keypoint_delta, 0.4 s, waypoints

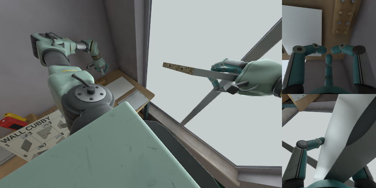R 260 220 261, -26 49 83, 33 -76 55, 7, tips 0 -19 146, 7 6 142, -2 7 143. L -326 548 641, 1 100 7, -98 0 19, 14, tips 0 15 133, 13 -8 132, -13 -8 133. Base. Head 51 53. Camera 1492, 0 80 60, 100 0 0

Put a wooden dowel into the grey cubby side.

R500499500486532476514469522t500542466i461476453m535474452 L462550516491501479501501492t500500500i500500500m500500500 B500500500
